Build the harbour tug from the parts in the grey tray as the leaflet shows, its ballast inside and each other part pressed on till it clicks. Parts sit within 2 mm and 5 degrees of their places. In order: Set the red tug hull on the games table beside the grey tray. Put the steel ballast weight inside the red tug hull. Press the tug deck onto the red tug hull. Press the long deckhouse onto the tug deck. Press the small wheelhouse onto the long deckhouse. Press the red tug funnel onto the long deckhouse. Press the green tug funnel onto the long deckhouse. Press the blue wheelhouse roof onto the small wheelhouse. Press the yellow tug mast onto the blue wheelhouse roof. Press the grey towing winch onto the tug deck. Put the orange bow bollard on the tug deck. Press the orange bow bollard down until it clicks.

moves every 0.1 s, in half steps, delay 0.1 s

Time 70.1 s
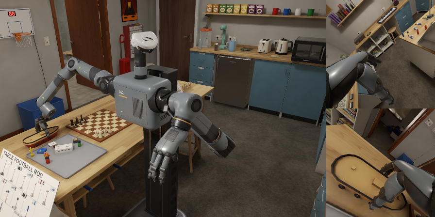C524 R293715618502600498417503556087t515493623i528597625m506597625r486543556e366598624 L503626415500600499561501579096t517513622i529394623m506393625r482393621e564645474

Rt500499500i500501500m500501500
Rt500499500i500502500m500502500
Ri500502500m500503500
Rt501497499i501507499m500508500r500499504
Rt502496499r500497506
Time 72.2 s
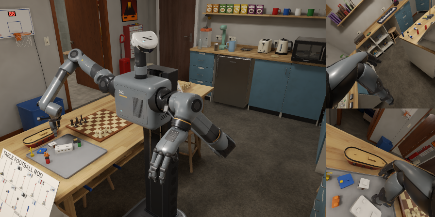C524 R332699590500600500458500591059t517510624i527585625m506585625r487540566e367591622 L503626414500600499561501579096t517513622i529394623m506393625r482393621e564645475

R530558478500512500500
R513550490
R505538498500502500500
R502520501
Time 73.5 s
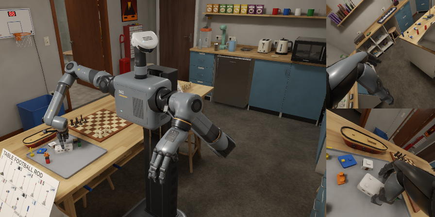C524 R341716585500600500465500594065t517506624i527587625m506588624r487540567e362607621 L503626414500600499561501579096t517513622i529394623m506393625r482393621e564645475

R500524500t500501500i500498500m500497500
R498520499t500504500i500496500m500495500
R500516500i500496500m500495500
Ri500495500m500495500
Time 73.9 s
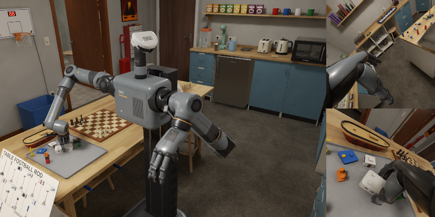C524 R341721585500600500465500594060t517508624i527585625m506584624r487540567e361611620 L503626414500600499561501579096t517513622i529394623m506393625r482393621e564645475

Rt500503500i500495500m500495500
Rt500503500i500495500m500495500
Rt500503500i500495500m500495500
Rt500503500i500495500m500495500
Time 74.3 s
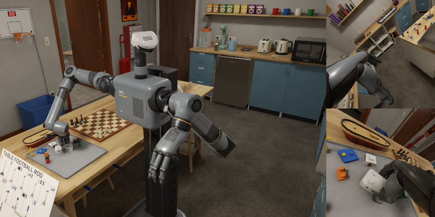C524 R341721585500600500465500594051t517511624i526579625m506578624r487540567e361611620 L503626414500600499561501579096t517513622i529394623m506393625r482393621e564645475

Rt500499500i500495500m500501500
Rt500511499i500495499m500496499r500500499
Rt501524496i499491498m500490497r500500497
Rt503534493i499486497m500485496
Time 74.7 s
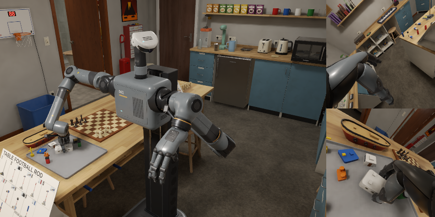C524 R341721585500600500465500594047t516513624i526576625m506577624r487540566e361611620 L503626414500600499561501579096t517513622i529394623m506393625r482393621e564645475

Rt503531493r500500497
Rt503533492i499483496m500483495r500500497
Rr500500497
Rr500500497
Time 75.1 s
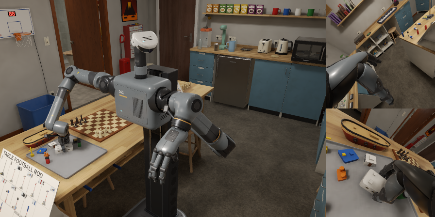C524 R341721585500600500465500594046t516514624i526576624m506576624r487541562e361611620 L503626414500600499561501579096t517513622i529394623m506393625r482393621e564645475

hold
R500496500t504533492i499483497r500500497
R500478500
R501452498
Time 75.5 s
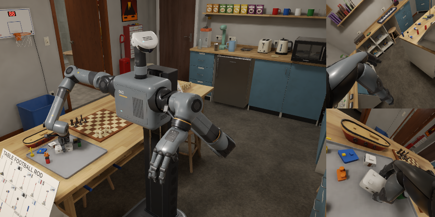C524 R341720585500600500465500594046t516514624i526576625m506576624r487541559e361609621 L503626414500600499561501579096t517513622i529394623m506393625r482393621e564645475

R501428498r500501498
R495412502
R476416516500492500500
R453430533501482498500r500502499
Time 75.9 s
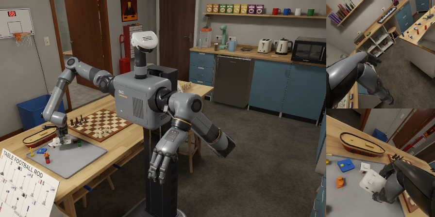C524 R338702586500600499463500593046t516514624i526576625m506576624r487541557e366593622 L503626414500600499561501579096t517513622i529394623m506393625r482393621e564645475

R433454549501474498500
R421474557500468500500
R416488559502466501500
R414494560502468501500
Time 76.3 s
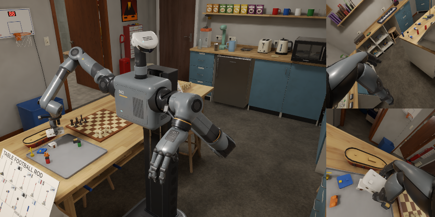C524 R323696598501600500443500582046t516514624i526576625m506576624r486543556e372581622 L503626415500600499561501579096t517513622i529394623m506393625r482393621e564645475

R414498559500468500500
R416502559500468500500
R421510559501468503500
R425518554499470502500
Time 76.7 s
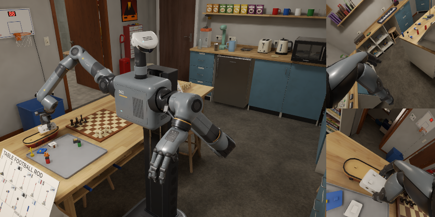C524 R304697611501600500425500566046t516514624i526576625m506576624r486543556e372581623 L503626414500600499561501579096t517513622i529394623m506393625r482393621e564645475

R439528545500476500500
R454534534500482500500t505533492
R474536518499490502500
R491532507
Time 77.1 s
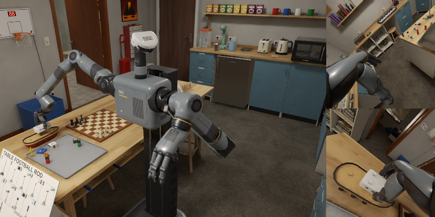C524 R294703618501600500416501555046t517514624i526576625m506576624r486543556e369588624 L503626415500600499561501579096t517513622i529394623m506393625r482393621e564645475

R500520500
hold
hold
hold
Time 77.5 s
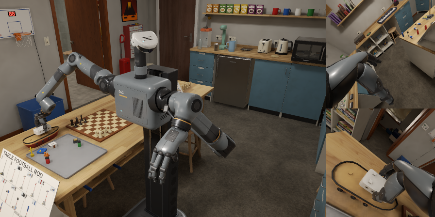C524 R294706618500600500416500555046t517514624i526576625m506576624r486543556e368590624 L503626414500600499561501579096t517513622i529394623m506393625r482393621e564645475

hold
R500508500500496500500
R500516500500494500500
R499514502
R500510500
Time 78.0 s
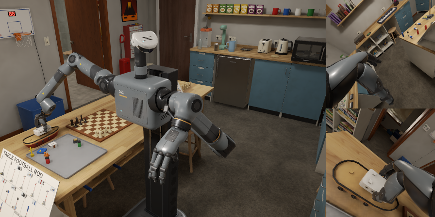C524 R294708618500600500415500553046t517514624i526576625m506576624r486543556e368592624 L503626414500600499561501579096t517513622i529394623m506393625r482393621e564645475

R502508501
R502506501
R500504500
R500504500
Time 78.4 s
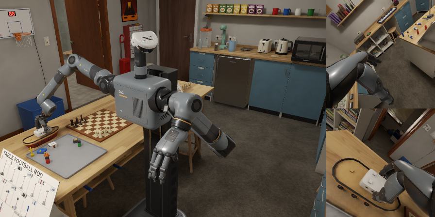C524 R294709618500600500415500553046t517514624i526576625m506576624r486543556e367593624 L503626414500600499561501579096t517513622i529394623m506393625r482393621e564645475

R500506500
R501508498
R501506498
R501504498
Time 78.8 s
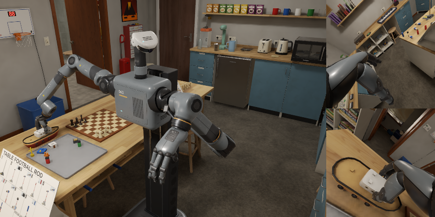C524 R294711618500600500415500553046t517514624i526576625m506576624r486543556e367594624 L503626415500600499561501579096t517513622i529394623m506393625r482393621e564645475

R500506500
R500506500t502533492
hold
hold
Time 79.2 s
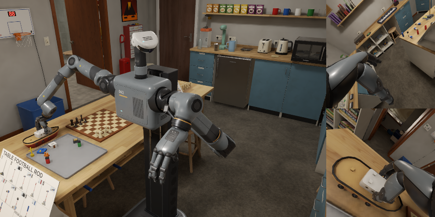C524 R294711618500600500415500553046t517514624i526576625m506576624r486543556e367595624 L503626414500600499561501579096t517513622i529394623m506393625r482393621e564645475

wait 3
R500506500t504543486i498477494m500478493
R500508500t505546484i498476494m500477492
R500510500
R500512500i498475494
R500514500
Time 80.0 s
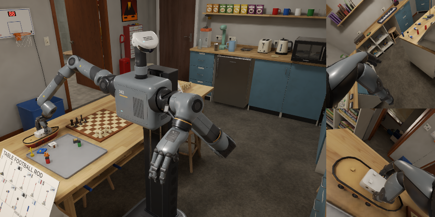C524 R294712618500600500415500553045t517514624i526576625m506576624r486543556e366595624 L503626414500600499561501579096t517513622i529394623m506393625r482393621e564645475

R500518500
R500522500
R500526500
R500530500
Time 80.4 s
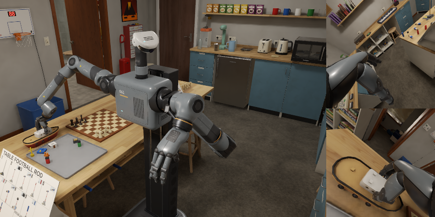C524 R294712618499600500415499553045t517514623i526576625m506576624r486543556e366596624 L504627414500600499561501579096t517513622i529394623m506393625r482393621e564645475

R500534500
R500536500
R500538500
R500540500
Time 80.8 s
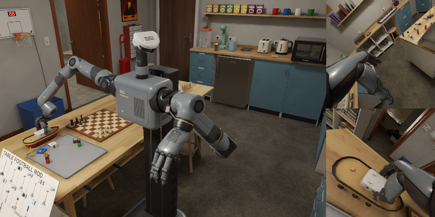C524 R294712618499600500415499553045t516514623i526576625m506576624r486543556e366597624 L504627414499600499561501579096t517513622i529394623m506393625r482393621e564645475

hold
hold
R502532501
R503524499
R501518498
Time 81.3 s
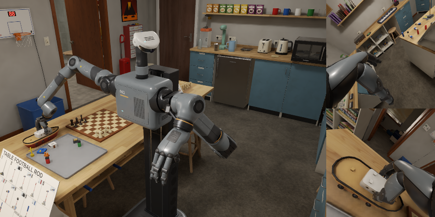C524 R293712618499600500415499553045t516514623i526576625m506576624r486543556e366596624 L504627414500600499561501579096t517513622i529394623m506393625r482393621e564645475

R501510498
R503504499
R501500498
R501496498
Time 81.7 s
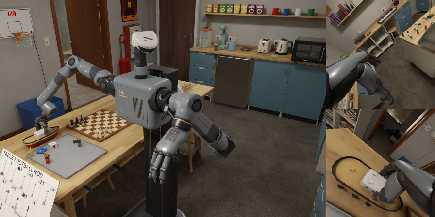C524 R293712618500600500415500553045t516514623i526576625m506576624r486543556e366595624 L503626415500600499561501579096t517513622i529394623m506393625r482393621e564645475

R500494500
hold
R501494503 L500500500
hold
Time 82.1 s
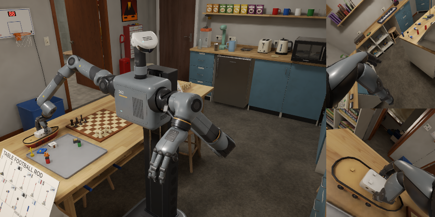C524 R294711618500600500415500553045t516514623i526576625m506576624r486543556e367594624 L503626415500600499561501579096t517513622i529394623m506393625r482393621e564645475

hold
hold
R500502500t502525496i499487498m500488497
R500504500t501500500i500499500m500499500
Rt500499500i500501500m500501500
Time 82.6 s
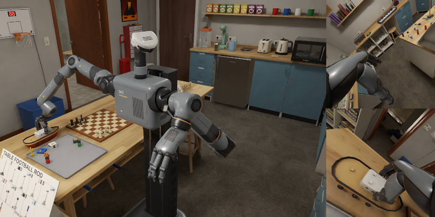C524 R293712618500600500415500553047t516512624i526576625m506576624r486543556e367595624 L503626415500600499561501579096t517513622i529394623m506393625r482393621e564644475

Rt500499500i500502500m500502500
Rt500499500i500502500m500502500
R501502498t500499500i500503500m500502500
Rt500494500i501507500m500508500r500498504
Rt500496500r500499505
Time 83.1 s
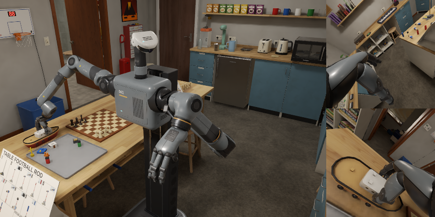C524 R294712618500600500415500553053t516510624i527580625m506579625r486543556e366595624 L503626414500600499561501579096t517513622i529394623m506393625r482393621e564644475

Rt501499500m500504500r500499505
Ri500501500r500499506
Rt501501500 L503500499
Rt500501500r500499504
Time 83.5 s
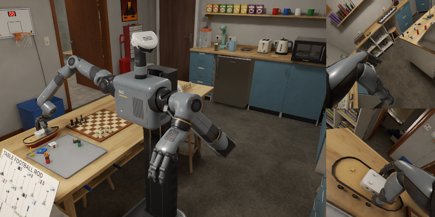C524 R294712618500600500415500553060t517508624i527585625m506585625r487541563e366595624 L503626414500600499561501579096t517513622i529394623m506393625r482393621e564645475

R500496500
R500476500
R503454499t500503500i500498500m500497500r500500501
R513434488500502500500t500505500i500499500m500498500
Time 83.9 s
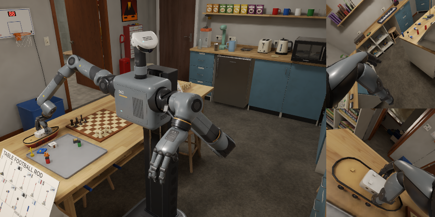C524 R293708618500600500415500553060t517509624i527585625m506585625r487540566e368591624 L503626414500600499561501579096t517513622i529394623m506393625r482393621e564645475

R526426474500504500500t501520498i499491499m500491498r500500498e529440498
R546442454498508499500t500501500i500500499m500499500r500499500
R565468440499512497500i500500499r500500501
R570492431501512498500i500502500r500500501
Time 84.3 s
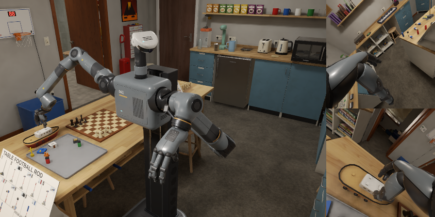C524 R301695611500600499418500557045t517518623i527580624m506580624r487540566e373579623 L503626414500600499561501579096t517513622i529394623m506393625r482393621e564645475

R571508429501512498500 L497500501
R564534437501512498500
R552554450500510500500
R531564469498506499500
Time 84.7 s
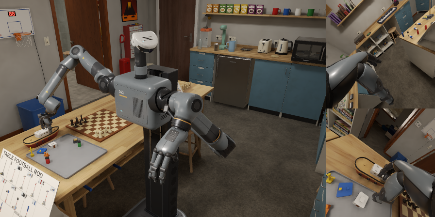C524 R316699597500600500423500564053t517512624i527581624m506582625r487540567e370584623 L503626414500600499561501579096t517513622i529394623m506393625r482393621e564645475

R513562488
R503552497
R502536501
R502518501
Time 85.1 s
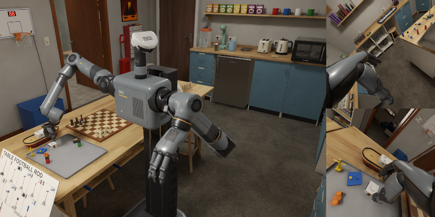C524 R318711594501600500424501565053t517512624i527581624m506582625r487540567e366593623 L503626415500600499561501579096t517513622i529394623m506393625r482393621e564645475

hold
hold
hold
hold
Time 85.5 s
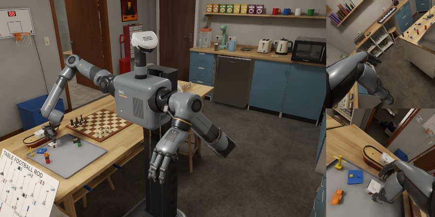C524 R319713594501600500424501565053t517512624i527581624m506582625r487540567e366594623 L503626414500600499561501579096t517513622i529394623m506393625r482393621e564645475

R497510501
R497522501502502501500
R498530499
R498528499
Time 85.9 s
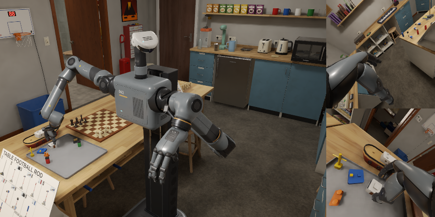C524 R318717594501600500425500566053t517512624i527581624m506582625r487540567e365598623 L503626414500600499561501579096t517513622i529394623m506393625r482393621e564645475

R500522500
R502518501t500504500i500497500m500497500
R501514503t500506500i500495500m500495500
R500512500t500506500m500495500
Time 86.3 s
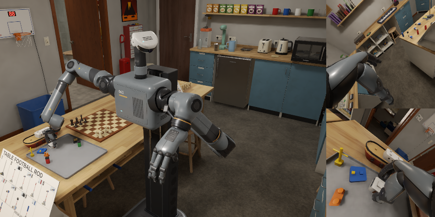C524 R318721594500600501425500566048t517515624i526579624m506579625r487540567e364602623 L503626414500600499561501579096t517513622i529394623m506393625r482393621e564645475

Rt500505500i500496500m500495500
R500502500t500504500i500496500m500495500
Rt500504500i500496500m500495500
Rt500504500i500496500m500495500
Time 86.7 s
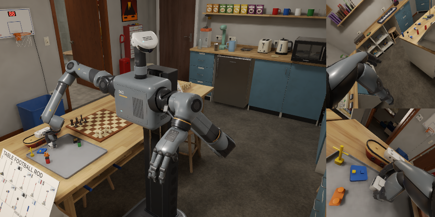C524 R318722594500600501424500566038t517519624i526574624m506573625r487540567e363603623 L503626414500600499561501579096t517513622i529394623m506393625r482393621e564645475

Rt500501500i500501500m500499500
Rt501511497i500496499m500495498r500500499
Rt502522494i499491498m500491496r500500497
Rt502529491i499486497m500486495
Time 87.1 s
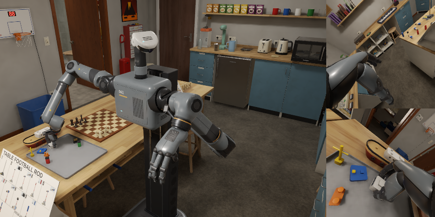C524 R318722594500600501424500566035t517521623i526573624m506573624r487540565e363603623 L503626414500600499561501579096t517513622i529394623m506393625r482393621e564645475

Rt502527492r500500497
Ri499486497m500485495r500500497
Ri499486497r500500497
Rt503527492r500500497
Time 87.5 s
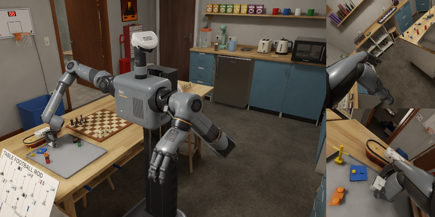C524 R318722594500600501424500566034t517522623i526573624m506572624r487540561e363603623 L503626414500600499561501579096t517513622i529394623m506393625r482393621e564645475

hold
Rr500501497
R500496500
R500476500
R500450500r500501499
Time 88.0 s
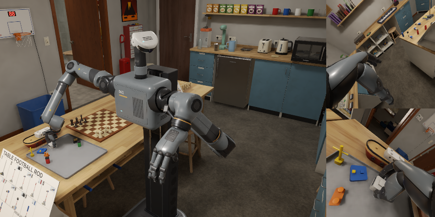C524 R318721594501600501425500566034t517522623i526573624m506572624r487541558e364601623 L503626414500600499561501579096t517513622i529394623m506393625r482393621e564645475

R500424500
R502408501500502500500
R494404509500514500500
R486412518500528500500
